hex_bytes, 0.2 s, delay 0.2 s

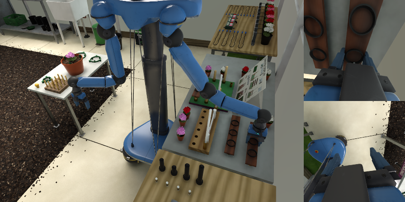R -610 1030 1163, 0 100 0, -92 0 40, 94. L 528 1051 767, 0 100 0, 91 0 -41, 55. Base. Camera 1097, -5 66 75, 100 8 0

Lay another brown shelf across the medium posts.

8008008008008008000007358A45E87FC8087CA841800800800
